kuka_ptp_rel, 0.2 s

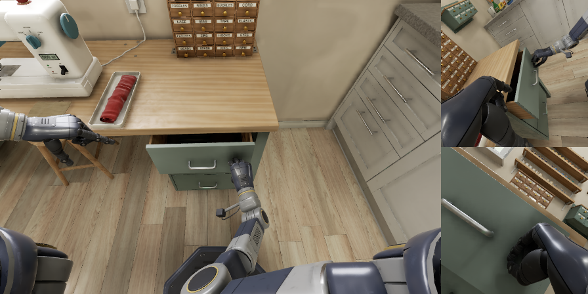R joints 92 -45 -41 74 87 -58 -145, 487 -41 76, 77 18 -61, 59 13 79, 0, tips 13 37 122, 19 47 123, 7 43 68, -10 41 61, -21 40 55. L joints 93 88 -92 93 -48 71 110, 390 350 310, 3 -18 -98, -46 87 -17, 71, tips 15 12 123, 15 -106 124, 7 -44 74, -10 -40 66, -21 -39 60. Torso joints 427. Base. Head 0 55. Camera 103 3 744, 57 0 -82, 0 -100 0

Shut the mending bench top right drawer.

R: PTP_REL {A1 0.48, A2 0.28, A3 -1.15, A4 -0.65, A5 0.39, A6 0.95, A7 -0.24}
L: GRIP(71.5)
